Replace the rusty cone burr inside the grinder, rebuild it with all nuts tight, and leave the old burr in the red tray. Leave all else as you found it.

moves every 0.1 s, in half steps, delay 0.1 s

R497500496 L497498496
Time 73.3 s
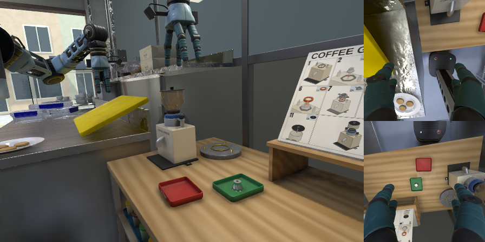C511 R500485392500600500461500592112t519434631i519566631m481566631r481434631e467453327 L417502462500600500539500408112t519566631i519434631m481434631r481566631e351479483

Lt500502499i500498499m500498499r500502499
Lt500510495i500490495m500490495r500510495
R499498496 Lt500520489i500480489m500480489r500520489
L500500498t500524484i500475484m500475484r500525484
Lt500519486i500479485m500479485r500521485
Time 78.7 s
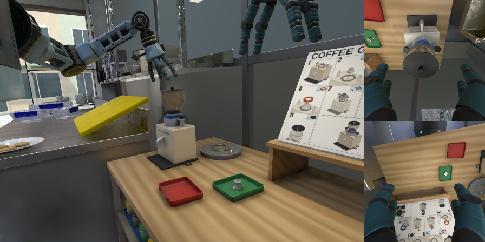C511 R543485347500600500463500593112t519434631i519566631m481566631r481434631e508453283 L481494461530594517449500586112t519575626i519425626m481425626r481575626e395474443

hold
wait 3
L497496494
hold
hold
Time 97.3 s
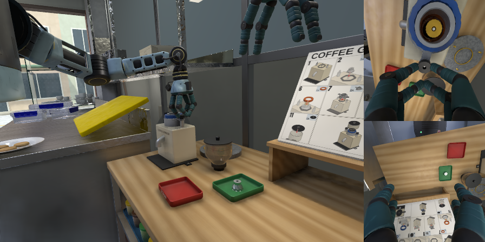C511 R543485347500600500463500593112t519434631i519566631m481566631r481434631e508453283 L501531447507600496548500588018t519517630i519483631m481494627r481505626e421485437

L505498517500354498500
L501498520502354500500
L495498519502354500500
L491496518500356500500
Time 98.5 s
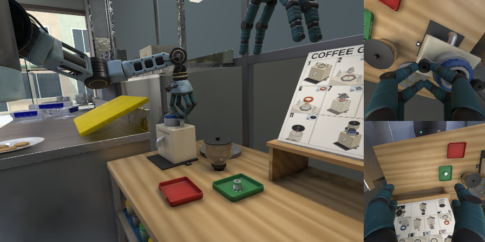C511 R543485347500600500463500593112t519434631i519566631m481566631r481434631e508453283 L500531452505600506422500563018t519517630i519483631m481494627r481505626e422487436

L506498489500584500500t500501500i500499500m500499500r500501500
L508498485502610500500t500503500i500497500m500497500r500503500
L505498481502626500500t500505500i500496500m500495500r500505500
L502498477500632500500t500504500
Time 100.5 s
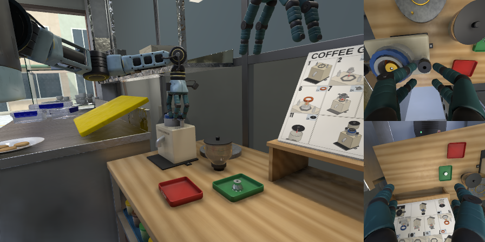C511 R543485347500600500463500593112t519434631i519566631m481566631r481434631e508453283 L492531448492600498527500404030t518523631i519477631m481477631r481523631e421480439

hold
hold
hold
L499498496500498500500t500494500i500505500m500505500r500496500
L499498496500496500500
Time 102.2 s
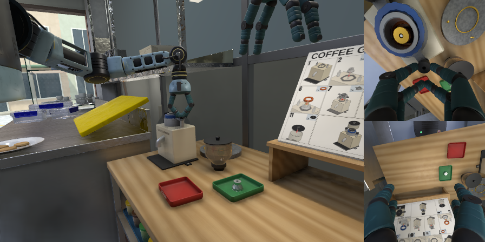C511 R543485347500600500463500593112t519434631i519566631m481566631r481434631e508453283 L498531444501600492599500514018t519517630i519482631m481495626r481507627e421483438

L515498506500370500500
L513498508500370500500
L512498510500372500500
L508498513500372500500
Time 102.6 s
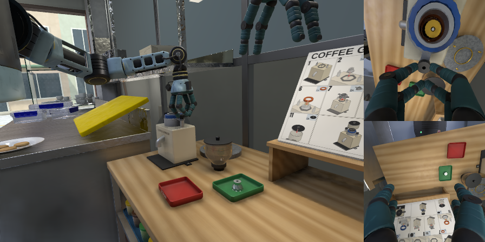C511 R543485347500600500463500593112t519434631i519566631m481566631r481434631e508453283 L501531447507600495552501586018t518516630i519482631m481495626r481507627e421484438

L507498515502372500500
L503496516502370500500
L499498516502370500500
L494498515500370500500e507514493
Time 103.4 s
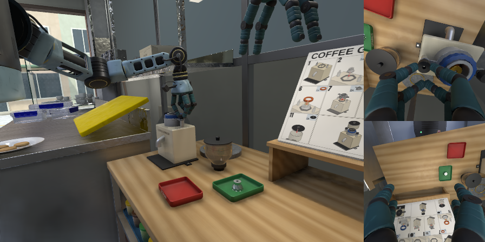C511 R543484347500600500463500593112t519434631i519566631m481566631r481434631e508453283 L500530452505600506424500565018t519517631i519482631m481495626r481507627e422487436

hold
L500498500500498500500
hold
L500498498500504500500t500488496i500519492m500508496r500492496
L503498495500524500500t500496499i500507498m500503499r500497499
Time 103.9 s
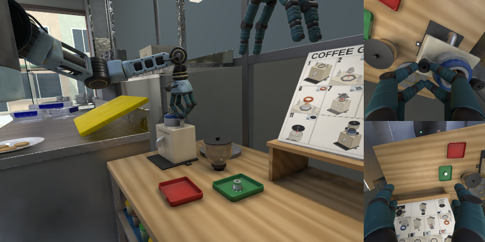C511 R543485347500600500463500593112t519434631i519566631m481566631r481434631e508453283 L500530452505600507420500560018t519517631i519482631m481495626r481507627e422487436

L505498493500550500500t500501500i500499500m500499500r500501500
L508498489500584500500t500503500i500497500m500497500r500503500
L508498485500610498500t500504500i500495500m500495500r500505500
L505498481500626500500t500505500i500494500m500488503r500510502
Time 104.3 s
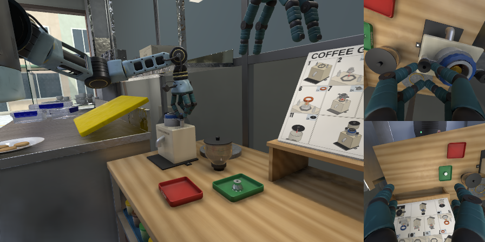C511 R543485347500600500463500593112t519434631i519566631m481566631r481434631e508453283 L501530451507600504452500588025t519521631i519479631m481492627r481509627e422486437

L502498477500632500500t500504500m500487504r500511503
L498498476500634500500t500502500i500499500m500488503r500510503
L494498477500632498500i500501500m500492502r500507502
L490498479500632500500m500495501r500505501
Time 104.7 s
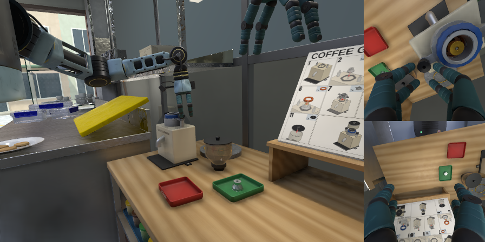C511 R543485347500600500463500593112t519434631i519566631m481566631r481434631e508453283 L501530447508600498530500595032t519524631i519475631m481480630r481520630e422485437

L487498482500632500500r500503501
L483498485500632500500
L482498487500632500500
L480496491500632500500
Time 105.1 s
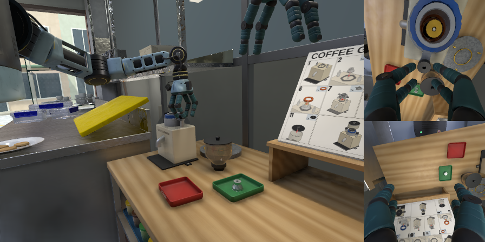C511 R543485347500600500463500593112t519434631i519566631m481566631r481434631e508453283 L499530445503600493590500544032t519524631i519476631m481477631r481523631e421484438

L481498493500632500500
L479498497500632500500
L480498501500634500500
L481498505500634500500
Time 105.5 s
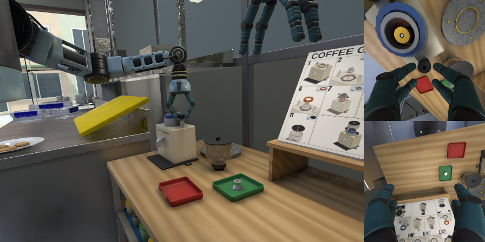C511 R543485347500600500463500593112t519434631i519566631m481566631r481434631e508453283 L496530444497600492594500466032t519524631i519476631m481477631r481523631e421482438

L481498509500632500500
L484498513500632500500
L488498514500624500500
L493498509500588500500
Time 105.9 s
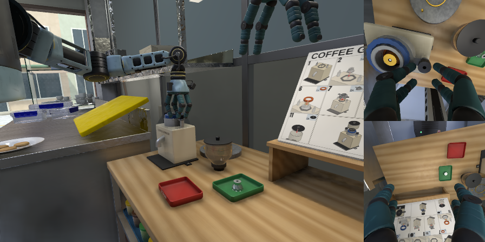C511 R543485347500600500463500593112t519434631i519566631m481566631r481434631e508453283 L493530447493600497541500409030t519524631i519478631m481477631r481523631e421481439

L497498505
L498498498500514500500
hold
hold
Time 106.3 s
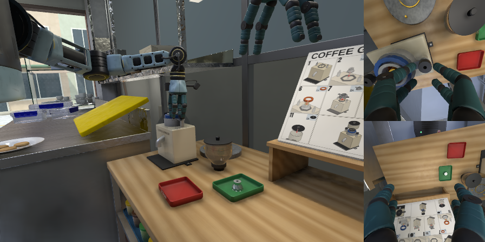C511 R543485347500600500463500593112t519434631i519566631m481566631r481434631e508453283 L492530448492600498522500403031t519524631i519477631m481477631r481523631e421480439

L499498496500498500500t500495500i500505500m500504500r500495500
L499498496500494500500
L499498496500490500500t500495500i500505500m500504500r500495500
L499498496500484500500t500495500i500505500m500504500r500495500
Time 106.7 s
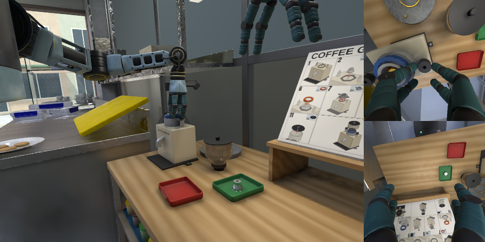C511 R543485347500600500463500593112t519434631i519566631m481566631r481434631e508453283 L493530448492600498525500403023t519520631i519481631m481480631r481519631e421480439

L501498492500468500500t500497499i500504499m500503499r500497499
L502498489500446500500t500492497i500513496m500511496r500488496
L506498487500416500500t500486494i500521491m500519492r500481491
L508498485500392500500t500485494i500524489m500520491r500480491
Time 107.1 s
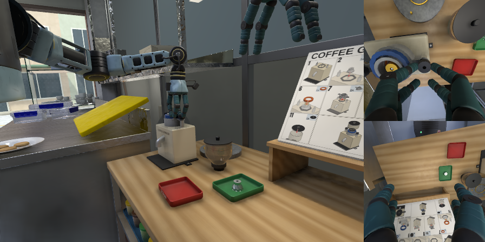C511 R543485347500600500463500593112t519434631i519566631m481566631r481434631e508453283 L493530446493600495552500415019t519518631i519482631m481490628r481509628e421481439

L512496486502376500500t500484494i500525489m500516493r500485493
L514496488502372500500t500484494m500511495
L517496491500370500500i500525489
L517496493500370500500
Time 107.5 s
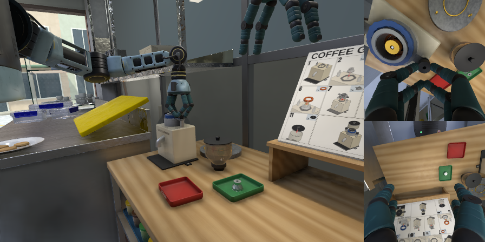C511 R543485347500600500463500593112t519434631i519566631m481566631r481434631e508453283 L496530444498600492597500474018t518517630i519483631m481494627r481505627e421482438

L518498497500370500500
L516498501502370500500
L515496506502370500500
L515496508500370500500
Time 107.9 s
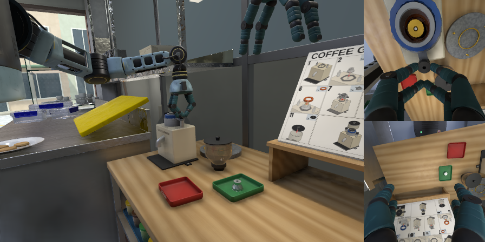C511 R543485347500600500463500593112t519434631i519566631m481566631r481434631e508453283 L499530445504600493586500550018t518517630i519483631m481494627r481505627e421483438

L512496512500370498500
L508498513500370500500
L505496515502370500500
L503496516502370500500
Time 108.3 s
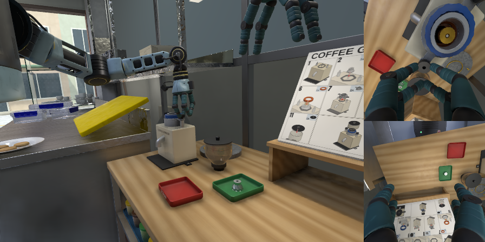C511 R543485347500600500463500593112t519434631i519566631m481566631r481434631e508453283 L501530448508600498525500597018t518517630i519482631m481494627r481505627e421484437

L499496516502370500500
L495496517500370500500
L490498516500370500500
L490498512500378500500
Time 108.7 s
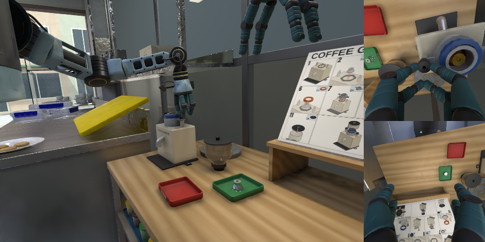C511 R543485347500600500463500593112t519434631i519566631m481566631r481434631e508453283 L501530451507600504449500586018t519517630i519482631m481494627r481505627e421486437

L491496508502414500500
Li500526487
L498498498500486500500
L500498498
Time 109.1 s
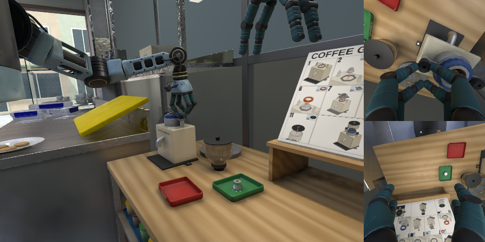C511 R543485347500600500463500593112t519434631i519566631m481566631r481434631e508453283 L500530452505600507420500560018t519517631i519483631m481494627r481505627e422486437

hold
hold
L501496496500524500500t500488496i500520492m500509496r500492496
L505496491500552500500t500496499i500507498m500503499r500497499
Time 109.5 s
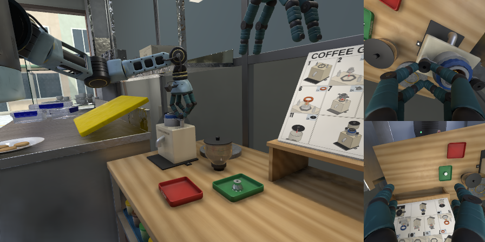C511 R543485347500600500463500593112t519434631i519566631m481566631r481434631e508453283 L500530452506600506424500565018t519517631i519483631m481494627r481505627e422486437

L508498487500586500500t500501500i500499500m500499500r500501500
L507498483502612500500t500503500i500497500m500497500r500503500
L505498481500628500500t500505500i500495500m500495500r500505500
L502498477500632500500t500506500i500494500m500489502r500512502
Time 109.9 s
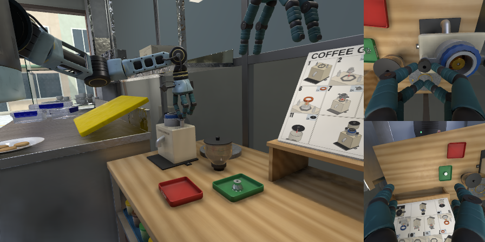C511 R543485347500600500463500593112t519434631i519566631m481566631r481434631e508453283 L501530450508600501481500598026t519521631i519479631m481490627r481509627e421485437

L498498478500632500500m500488503r500513503
L494498477500632500500t500501500i500498499m500489503r500512503
L490498479500634500500
L487498482500634500500i500501500m500496501r500505501
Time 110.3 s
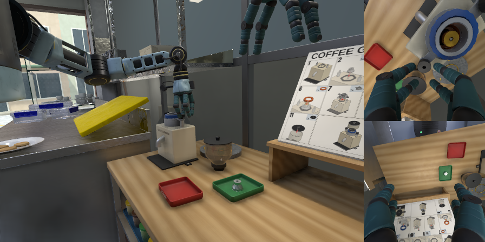C511 R543485347500600500463500593112t519434631i519566631m481566631r481434631e508453283 L501530446507600496549500587032t519524631i519476631m481479630r481521630e421484438

L483498485500634500500r500503501
L482498487500632500500
L480496489500632500500
L479498493500632500500
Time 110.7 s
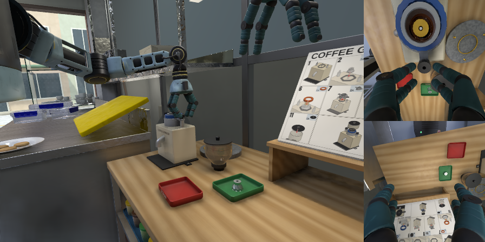C511 R543485347500600500463500593112t519434631i519566631m481566631r481434631e508453283 L498530444502600492597500524031t519524631i519476631m481477631r481523631e421483438

L479498497500634500500
L478498504500634500500
L481498507500632500500
L483498509500632500500
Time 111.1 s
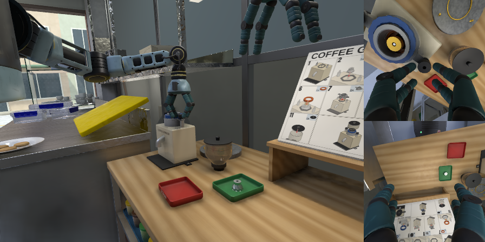C511 R543485347500600500463500593112t519434631i519566631m481566631r481434631e508453283 L495530445496600493584500447031t519524631i519476631m481477631r481524631e421481439

L486498512500632500500
L488498512500626500500
L491498510500588500500
L496498503500546500500
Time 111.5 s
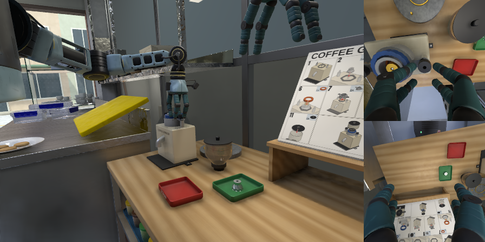C511 R543485347500600500463500593112t519434631i519566631m481566631r481434631e508453283 L492530447492600498527500404030t519524631i519477631m481477631r481524631e420480439

hold
hold
hold
L498498498500496500500t500495500i500505500m500504501r500495500
L498498498500494500500
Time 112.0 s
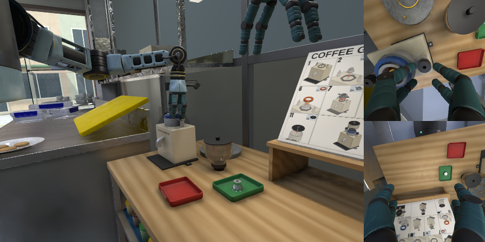C511 R543485347500600500463500593112t519434631i519566631m481566631r481434631e508453283 L493530448492600498521500402029t519523631i519477631m481478631r481523631e421480439

L497498496500490500500t500495500i500505500m500504500
L499498494500484500500t499500500i500505500m500505500r500495500
L501498492500466500500t500496499i500506498m500505498r500495499
L502498489500446500500t500490496i500515494m500514495r500487495
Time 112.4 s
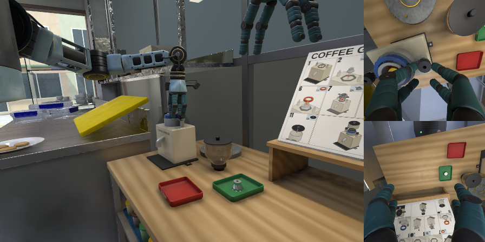C511 R543485347500600500463500593112t519434631i519566631m481566631r481434631e508453283 L493530447492600497531500405023t518520631i519481632m481483631r481517631e421480439

L506498487500416500500t500484494i500523490m500521491r500480491
L508498485500392500500t500484494i500523489m500519491r500481491
L512498484500376500500t500484494i500524489m500514493
L514498486500372500500
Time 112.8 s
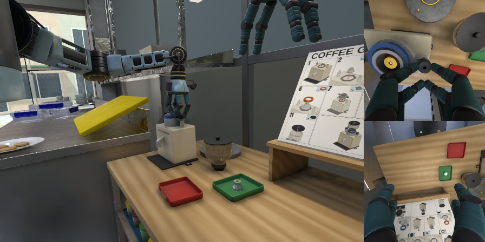C511 R543485347500600500463500593112t519434631i519566631m481566631r481434631e508453283 L494530446494600494572500431018t518518630i519483631m481495627r481506627e421481439

L516498489500370500500
L517496493500370500500
L518496497502370500500
L518498501502370500500
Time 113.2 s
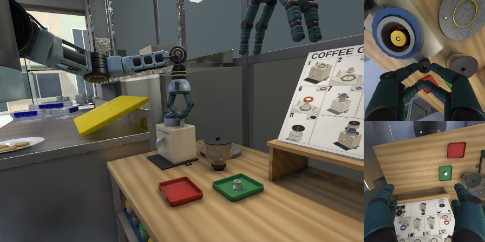C511 R543485347500600500463500593112t519434631i519566631m481566631r481434631e508453283 L497530444500600491600500502018t518517630i519483631m481495626r481506627e421482438

L517498505500370500500
L515496508500368500500e507514493
L512496512500368500500
L511498514500370500500
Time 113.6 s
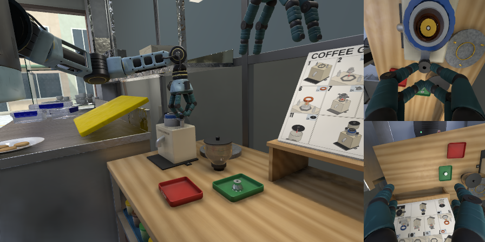C511 R543485347500600500463500593112t519434631i519566631m481566631r481434631e508453283 L500530446506600494568500573018t518517630i519483631m481495626r481506627e421484437

L507498515502370500500
L503498516502370500500
L499498516502370500500
L495496517500370500500i499525489
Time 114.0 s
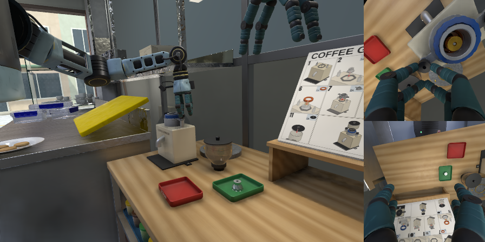C511 R543485347500600500463500593112t519434631i519566631m481566631r481434631e508453283 L501530449508600501486500599018t518517630i519483631m481495626r481506627e422485437

L490496516500370500500
L488496514500376500500
L491498508502414500500
L494498503502456500500
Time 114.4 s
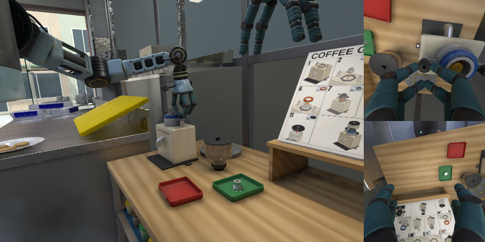C511 R543485347500600500463500593112t519434631i519566631m481566631r481434631e508453283 L500530452506600506428500569018t518517630i519483631m481495626r481506627e422487437

Li499525488
hold
hold
L501498496500524500500t500489496i499519492m500508496r500492496
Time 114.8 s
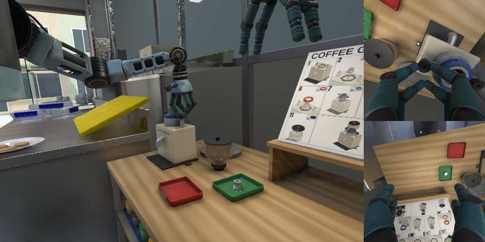C511 R543485347500600500463500593112t519434631i519566631m481566631r481434631e508453283 L500530452505600507420500560018t518517630i519483631m481495626r481506627e422487437

L505498493500550500500t500496499i500507498m500503499r500497499
L506498489500586500500t500501500i500499500m500499500r500501500
L508498485500612500500t500503500i500497500m500497500r500503500
L505498481500630500500t500505500i500495500m500495500r500505500
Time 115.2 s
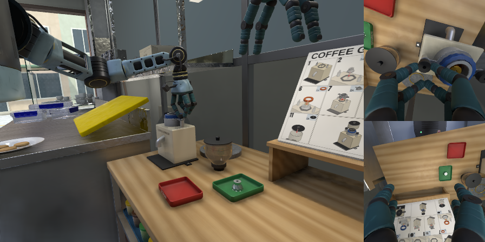C511 R543485347500600500463500593112t519434631i519566631m481566631r481434631e508453283 L501530451507600505444500583022t519519631i519481631m481494627r481507627e422486437

L502498477500634500500t500506500i500496499m500489502r500510502
L498496476500634500500t500504500i500496499m500487503r500512503
L494498477500634500500t500501500i500499500m500488503r500511503
L490498479500634500500
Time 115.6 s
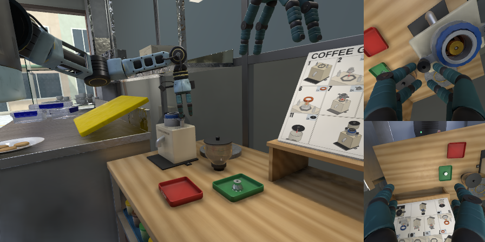C511 R543485347500600500463500593112t519434631i519566631m481566631r481434631e508453283 L501530448508600498522500598032t519524631i519476631m481483629r481517629e421485437

L487498482500634500500m500495502r500505502
L483498485500632500500
L482498487500632500500
L480498489500634500500
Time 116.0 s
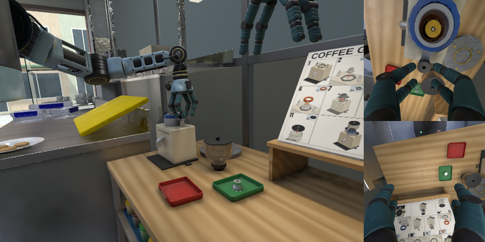C511 R543485347500600500463500593112t519434631i519566631m481566631r481434631e508453283 L499530445503600493590500543031t519524631i519476631m481477631r481523631e421483438

L479498493500634500500
L479498497500634500500
L480498503500632500500
L481498507500634500500
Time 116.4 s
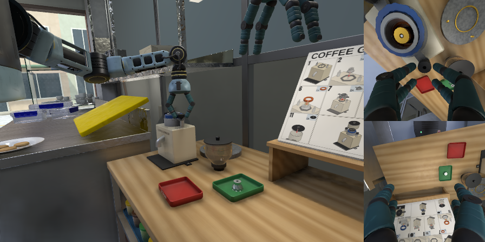C511 R543485347500600500463500593112t519434631i519566631m481566631r481434631e508453283 L495530444497600492593500464031t519524631i519476631m481477631r481523631e421482438

L482498511500634500500
L486498512500634500500
L488498514500626500500
L493498509500588500500
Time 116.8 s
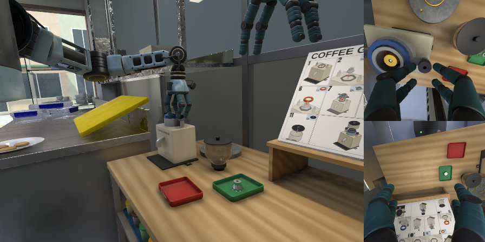C511 R543485347500600500463500593112t519434631i519566631m481566631r481434631e508453283 L493530447493600496547500412030t519524631i519477631m481477631r481523631e421480439

Li500499500
L498498498500514500500
Lm500499500
hold
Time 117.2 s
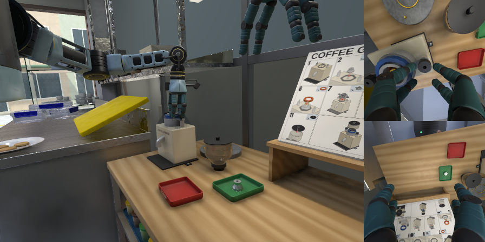C511 R543485347500600500463500593112t519434631i519566631m481566631r481434631e508453283 L492530448492600498519500402030t519524631i519477631m481477631r481523631e421480439

Lt500496501i500505500m500505500r500495500
L500498498500498500500
L499498496500494500500t500496500m500505500r500495500
L499498496500490500500t500494500i500505500m500504500r500495500
